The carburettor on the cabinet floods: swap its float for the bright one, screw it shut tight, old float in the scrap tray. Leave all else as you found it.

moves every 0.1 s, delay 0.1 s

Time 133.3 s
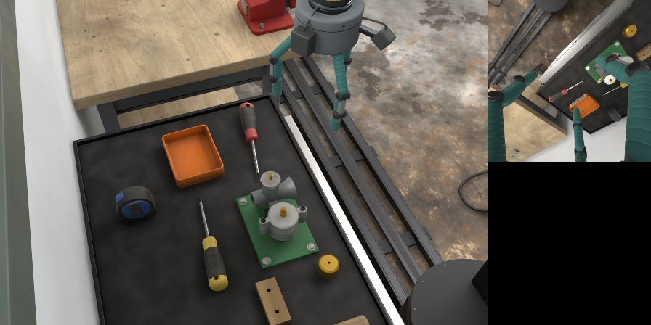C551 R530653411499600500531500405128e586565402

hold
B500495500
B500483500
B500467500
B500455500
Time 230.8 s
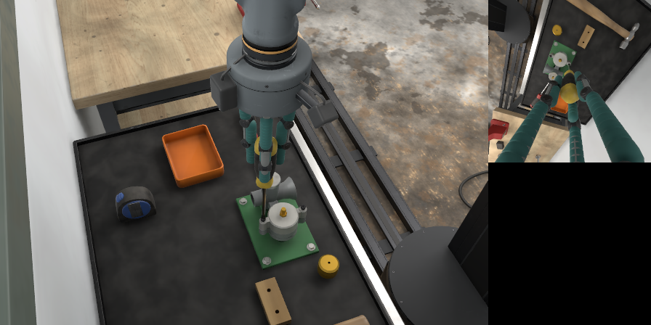C551 R505641366499600498516498401031e563565381

R498502500500442500500
R498502500500442500500
R498502500500442500500
R498502500500442500500
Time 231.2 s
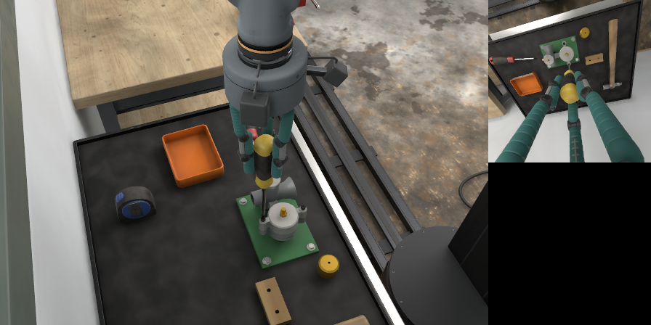C551 R504641367501600498586498449031e561563383

R498502499500442500500
R499502499500442500500
R499502499500441500500
R499502499500442500500
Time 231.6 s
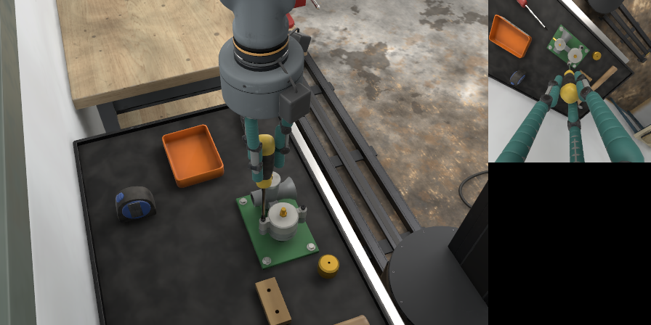C551 R504641366502600499594499535031e558564385

R499502499500445500500
R499502500500466500500
hold
R499502500500499500500
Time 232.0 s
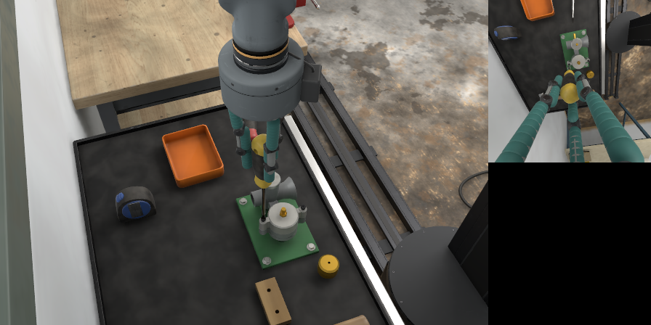C551 R504641366502600500563499577031e558564386

hold
hold
R499499500
R499495500500503500500
R500486505499516499500
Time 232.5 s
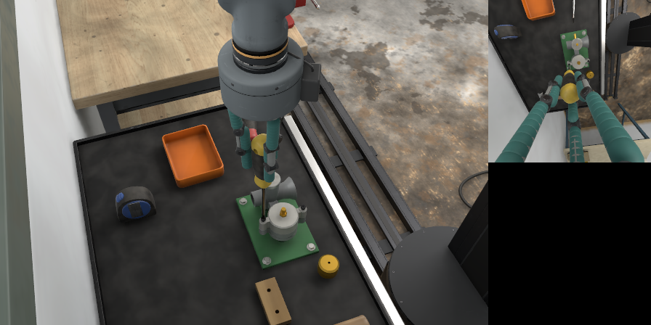C551 R503640366502600500564498577031e558564386

R503481512499531497500
R505486520499542495500e499499510
R507495525500550494500e500496513
R508501525501553493500e500495515
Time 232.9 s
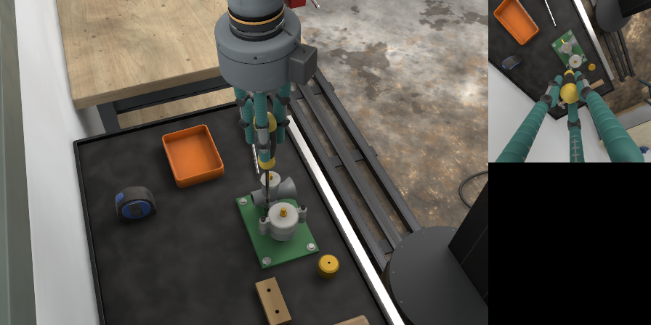C551 R505635373506600497593496537031e557563389

R507503524502552493500
R506509521503553492500
R505515516504553491500
R502522510505551490500
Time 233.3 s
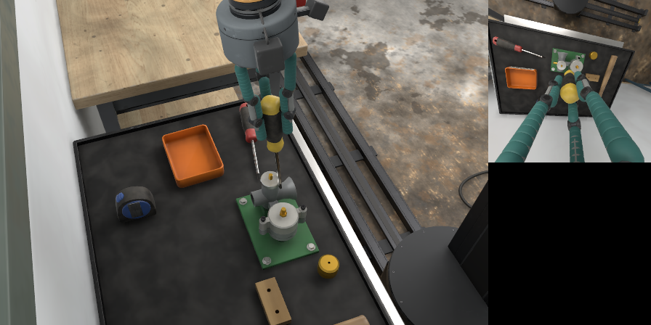C551 R508639383514599491585483449031e557563396

R500526505505550491500
R499530501505544492500
R501530500505535493500e494523498
R502528499503520496500
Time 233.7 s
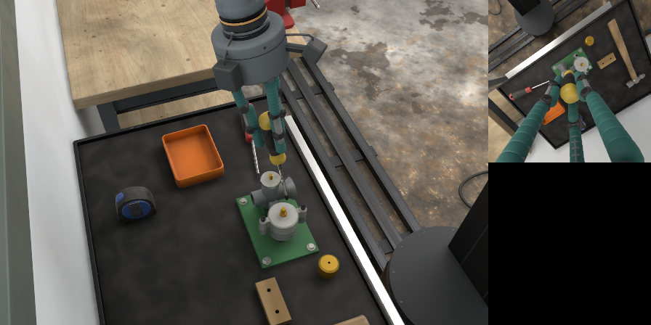C551 R509651384520597487533480408031e552573397

R502525499
R503520499
R502515500
R501510500
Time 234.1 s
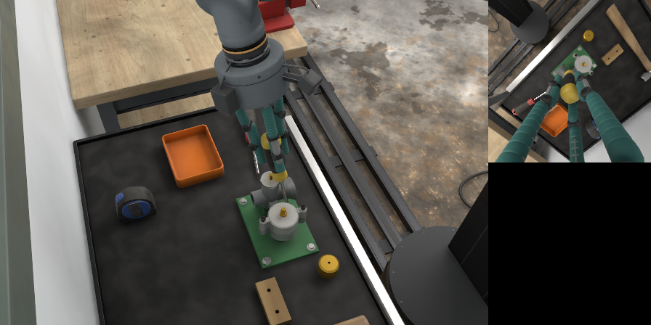C551 R510661384520597486528481406031e552577396

R500506500
R500503500
hold
hold
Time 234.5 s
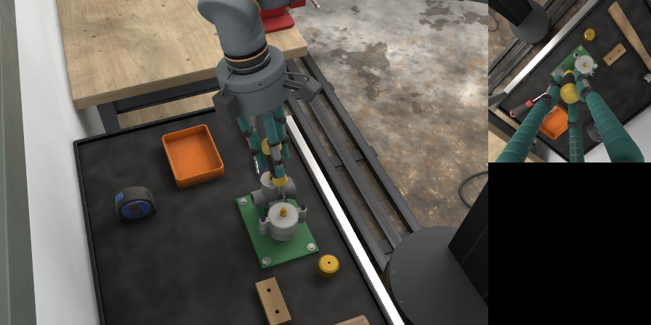C551 R510662384520597486528481406031e552577395

R500500500500500500536
hold
hold
hold
hold
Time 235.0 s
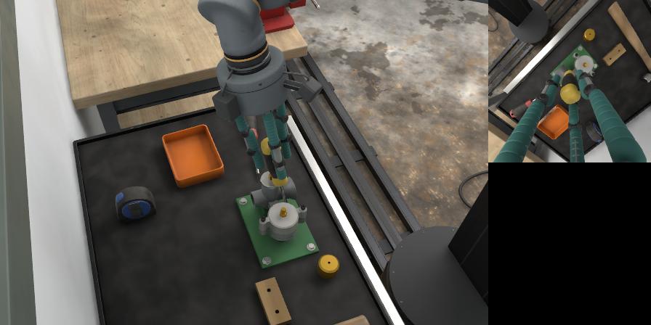C551 R510662384520597486528481406045e552577395

hold
hold
hold
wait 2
R503501493501501503500
